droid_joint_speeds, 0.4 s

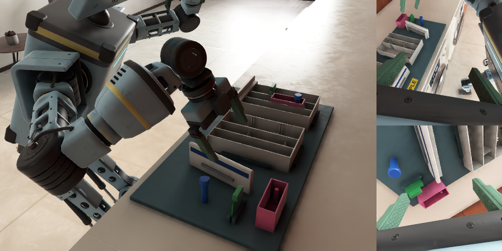R joints 113 73 -57 107 -93 96 -110, 508 -415 170, 42 7 -90, 54 78 31, 110. L joints 112 36 -30 110 -59 87 -21, 374 91 341, -7 -84 -54, -95 21 -21, 110. Torso joints 407. Base. Camera 487 -1032 593, -9 84 -54, 100 8 -3

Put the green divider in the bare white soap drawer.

[0.32, 0.03, -0.51, -0.12, -0.13, 0.01, -0.46, 0.00, 0.00, 0.00, 0.00, 0.00, 0.00, 0.00, 0.00, 0.00, -0.001, 0.000, 0.000, 0.000]
